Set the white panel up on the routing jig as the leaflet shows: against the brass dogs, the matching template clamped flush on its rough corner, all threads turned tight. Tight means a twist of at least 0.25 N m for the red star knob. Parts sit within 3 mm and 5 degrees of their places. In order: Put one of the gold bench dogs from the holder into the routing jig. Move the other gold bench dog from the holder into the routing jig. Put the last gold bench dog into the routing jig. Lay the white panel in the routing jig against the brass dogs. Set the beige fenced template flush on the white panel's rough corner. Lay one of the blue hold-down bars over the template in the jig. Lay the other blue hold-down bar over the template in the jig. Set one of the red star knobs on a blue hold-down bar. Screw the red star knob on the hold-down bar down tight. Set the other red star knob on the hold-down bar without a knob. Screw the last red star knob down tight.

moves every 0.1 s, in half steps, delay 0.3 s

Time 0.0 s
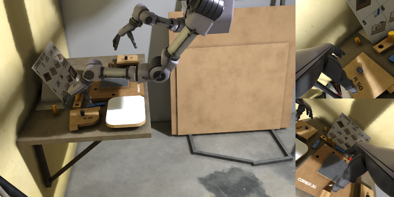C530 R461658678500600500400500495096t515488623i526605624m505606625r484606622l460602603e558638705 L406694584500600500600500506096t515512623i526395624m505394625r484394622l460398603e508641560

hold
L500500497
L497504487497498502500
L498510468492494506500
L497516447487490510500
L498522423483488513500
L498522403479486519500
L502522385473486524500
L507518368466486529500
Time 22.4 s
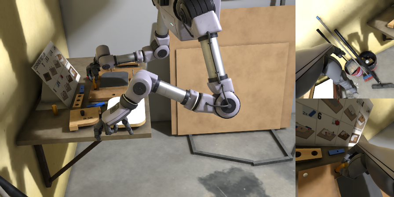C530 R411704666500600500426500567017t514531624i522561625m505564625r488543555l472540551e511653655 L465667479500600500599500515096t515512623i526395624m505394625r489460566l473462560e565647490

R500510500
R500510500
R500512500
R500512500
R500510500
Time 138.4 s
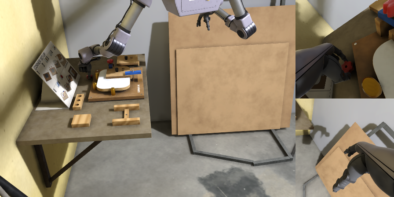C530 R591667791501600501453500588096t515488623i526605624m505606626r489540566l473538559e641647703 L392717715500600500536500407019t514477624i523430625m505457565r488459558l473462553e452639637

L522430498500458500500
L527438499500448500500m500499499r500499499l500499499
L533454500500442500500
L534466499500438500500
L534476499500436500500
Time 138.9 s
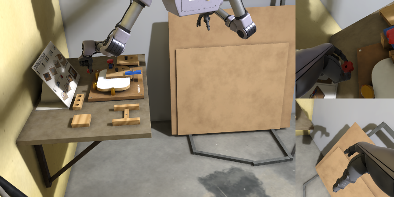C530 R591667790501600500453500588096t515488623i526605624m505606626r489540566l473538559e641647703 L396704715500600500558500419019t514477624i523430625m505456563r488458556l472461551e454637627

L534476499500434500500
L534476499500436500500
L534478499499436498500
L534478499497436500500
L536478500497436500500
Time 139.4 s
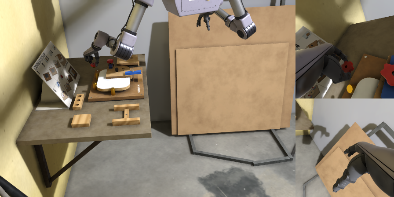C530 R591667791501600501453500589096t515488623i526605624m505606626r489540566l473538559e641647703 L405696714500600501593501462020t514477624i523430625m505455563r488457555l472460551e467646632

L533478500499442498500
L528482501499448498500
L519488498497464500500
L513494500497478500500
L506498501499490498500
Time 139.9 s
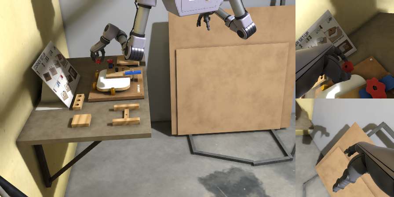C530 R591667791501600501453500589096t515488623i526605624m505606626r489540566l473538559e641647703 L413690713500600501599500516020t514477624i523430625m505455563r488457555l472460551e478653647

hold
hold
hold
B497497500
B488491500
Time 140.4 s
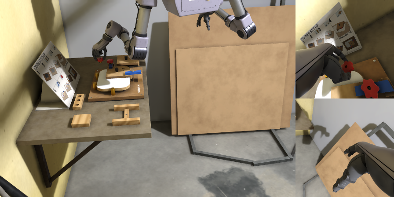C530 R591667791501600501453500588096t515488623i526605624m505606626r489540566l473538559e641647703 L415689713500600500595500531020t514477624i523430625m505455563r488457555l472460551e480654651

B477482500
B467474499
B460467499
B454462499
B450459499
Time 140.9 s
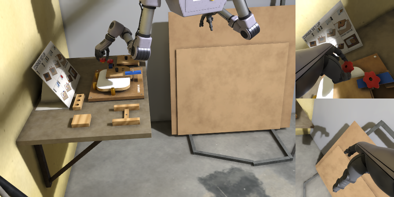C530 R600667785501600500454500589096t515488623i526605624m505606626r489540566l473538559e650647698 L424688708500600500595500530020t514477624i523430625m505455563r488457555l472460551e489654646

B450460499
B453462499
B457465499
B465471499
L498498501 B474478500
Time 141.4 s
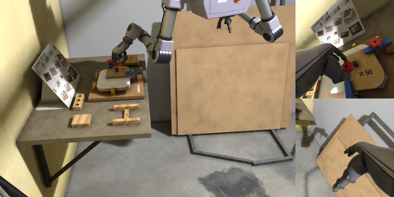C530 R630667770501600500454500589096t515488623i526605624m505606626r489540566l473538559e679647682 L453689694500600500595500530020t514477624i523430625m505455563r488457555l472460551e518654631

B485487500
hold
hold
Lt504486497
hold
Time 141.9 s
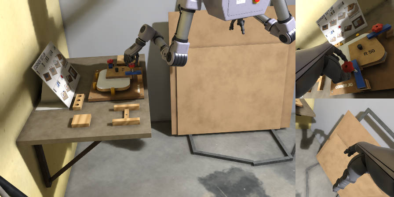C530 R644667762501600500454500589096t515488623i526605624m505606626r489540566l473538559e693647675 L468689686500600500595500530020t514477624i523430625m505455563r488457555l472460551e532654624

hold
hold
hold
hold
hold
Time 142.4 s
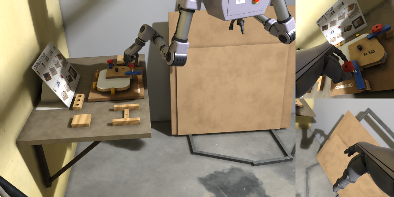C530 R644667763501600501454500589096t515488623i526605624m505606626r489540566l473538559e692647675 L467689687500600500595500530020t516478624i523430625m505455563r488457555l472460551e531654624

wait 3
L501502502t501486497
L504504505
L505506506
L503506508
L503506508
L505504509
L505506506
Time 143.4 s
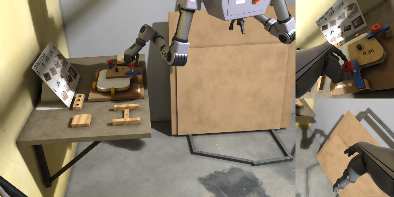C530 R644667763501600501454500589096t515488623i526605624m505606626r489540566l473538559e692647675 L468689688500600500595500530020t515478624i523430625m505455563r488457555l472460551e533655625

L502508503
L500510500
L500510500
L500510500
L500510500
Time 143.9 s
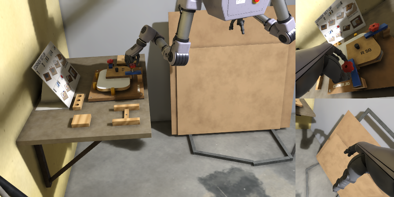C530 R644667763501600501454500589096t515488623i526605624m505606626r489540566l473538559e692647675 L469691689500600500595500530020t515478624i523430625m505455563r488457555l472460551e534655627

L500512500
L500512500
L500510500
L500508500
L500506500
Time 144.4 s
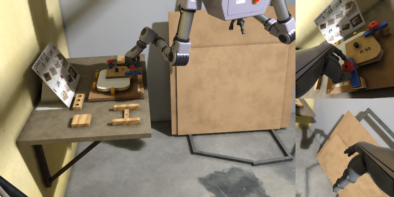C530 R644667763501600501454500589096t515488623i526605624m505606626r489540566l473538559e692647675 L469695689500600500595500530020t515477624i523430625m505455563r488457555l472460551e535655627

hold
hold
L500502500500516500500
L500500500500534500500
L499500498500554500500
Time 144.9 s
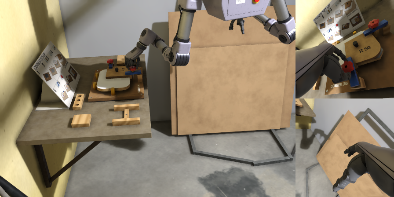C530 R643667763501600501454500589096t515488623i526605624m505606626r489540566l473538559e692647675 L468695689500600500595500530020t514477624i523430625m505455563r488457555l472460551e535655626

L497500500500564500500t502489498i499511497
L500500500500544500500t501496499i500503499
Lt499500500i500499500
L501500502502504499500t499500500
Lt499501500
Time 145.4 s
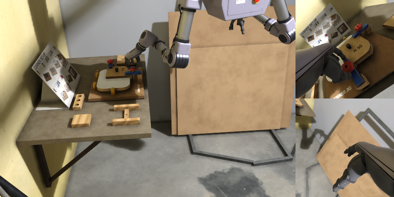C530 R643668763501600500454500589096t515488623i526605624m505606626r489540566l473538559e693647675 L468695689500600499600500490021t515478624i523430625m505455563r488457555l472460551e533653615

Lt500501500i500499500
Lt500503500i500498500
Lt500504500i500496500
Lm500500501r500500501l500500501
Lm500501505r500501505l500501504
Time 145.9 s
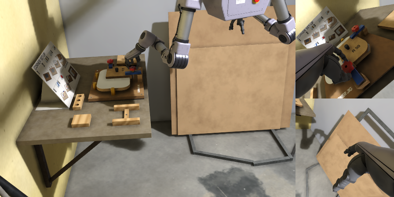C530 R644667763501600501454500589096t515488623i526605624m505606626r489540566l473538559e692647675 L468695689500600500599500488024t514480624i523427625m505455563r488457555l472460551e532653614

L501500502m500500506l500501504
L518500514m500500506r500501505l500501505
L538498523t501501500m500500506r500501505l500501504
L553498520m500501505r500501505l500501504
L557502501r500501503
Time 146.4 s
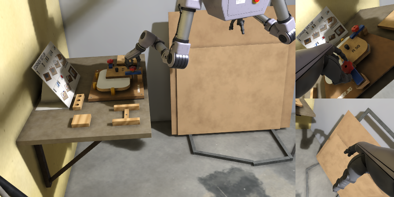C530 R643667763501600500454500589096t515488623i526605624m505606626r489540566l473538559e692647675 L469695690500600500599500488028t514483624i523424625m505455569r488458561l473461555e534653615

L548504473
L533502451i500506500
L502502438i500506500
L471502444
L449502471i501497500
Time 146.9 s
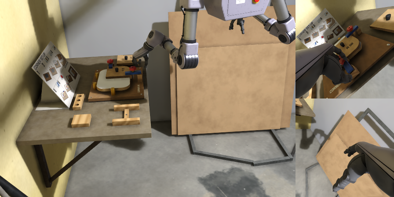C530 R644667763501600501454500589096t515488623i526605624m505606626r489540566l473538559e692647675 L482695689500600501599500487028t515484624i523426625m505456574r489460565l473462559e546655614

L443502499i501493500
L454500528i501489501
L471500551i501488501
L498498562i501489501
L526500553
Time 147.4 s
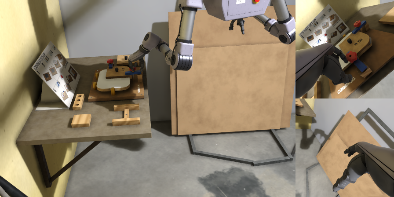C530 R643668762501600500454500589096t515488623i526605624m505606626r489540566l473538559e693647675 L472696682500600499599500489026t515484624i523430624m505456574r489460565l473462559e534652607

L545502526i500501501
L551502504i500504501
L546502477i500505500
L533502454i499509499
L502504438i499510499
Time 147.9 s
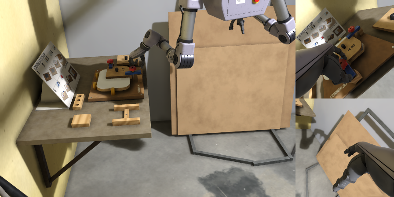C530 R643667763501600501454500589096t515488623i526605624m505606626r489540566l473538559e692647675 L477695693500600500599500488034t515484624i524415626m505456574r489460565l473462559e543655618

L471504436i500505500
L447502468i500498501
L443500501i501494501
L455500530i501491501
L471500551i501489501
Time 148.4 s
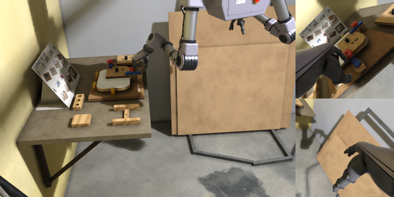C530 R644668762501600500454500589096t515488623i526605624m505606626r489540566l473538559e693647675 L477696681500600500599500488025t515484624i522433625m505456574r489460565l473462559e539652606

L498498562i501489501
L524500557
L544502527i500501500
L552502505i500504500
L548502478i500507500
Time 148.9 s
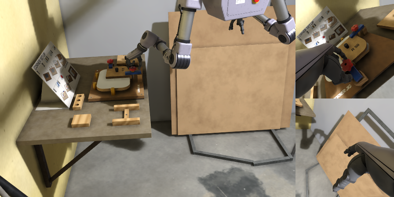C530 R644667763501600501454500589096t515488623i526605624m505606626r489540566l473538559e692647675 L473695692500600500599500489032t515484624i524417626m505456574r489460565l473462559e537654617

L533502451i499509500
L501502439i499509499
L469502441
L449502471
L444502500i501494501
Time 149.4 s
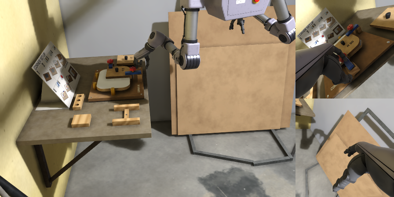C530 R644667763501600500454500589096t515488623i526605624m505606626r489540566l473538559e693647675 L482696686500600500599500488027t515484624i523428625m505456574r489460565l473462559e546654611

L455500530i501491502
L468500550i501488502
L498498562i501488501
L526500556
L545502528
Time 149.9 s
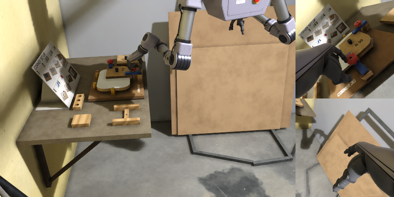C530 R643668762500600500454500589096t515488623i526605624m505606626r489540566l473538559e692647675 L470696685500600500599500489029t515484624i523423626m505456574r489460565l473462559e534652610

L551502504i500504500
L547502476i500507500
L532502453i499509500
L501504439i499509500
L469502441i500503500
